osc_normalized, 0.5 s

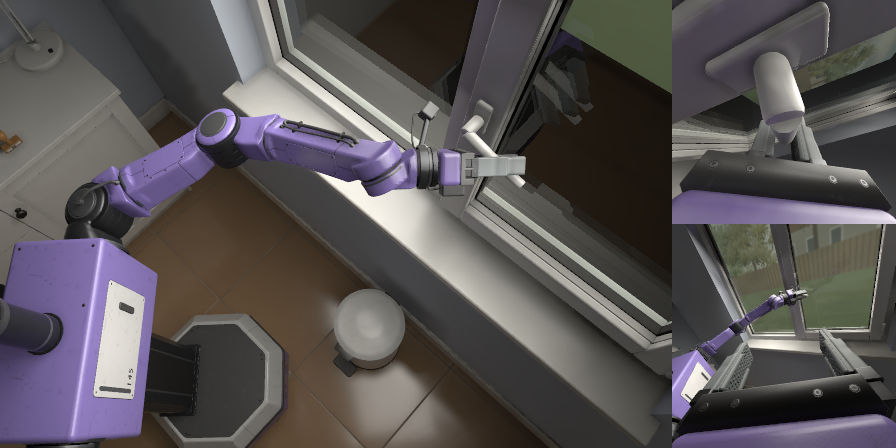R 474 -368 1465, 34 94 -6, 94 -34 -6, 94. L 823 219 1394, 100 0 -5, 4 -55 83, 24. Camera 586 -151 2116, -6 36 -93, 100 -2 -7

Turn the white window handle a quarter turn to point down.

[0.018, -0.005, -0.005, 0.000, 0.000, 0.001, -1.00, -0.105, 0.091, -0.150, 0.391, 0.410, 0.015, 1.00]
